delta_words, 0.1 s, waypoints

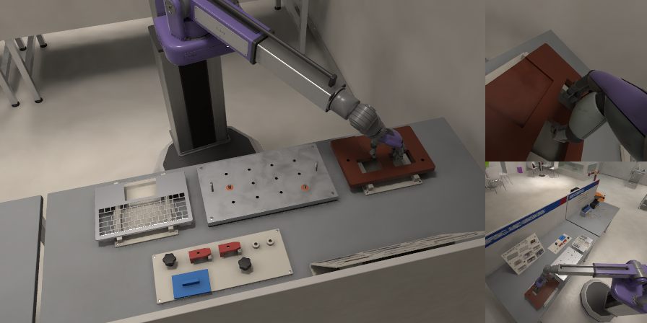R 425 1214 1049, 1 100 -5, 98 0 22, 52, tips 15 14 122, 21 81 123, 4 81 123, -13 82 119, -28 83 106. Base. Camera 1283, -3 76 65, 100 4 0

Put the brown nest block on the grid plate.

R right 1 down 9 near 1 cw 1 open 1t500500500i500501500m500500500r500500500l501500500 B501500500
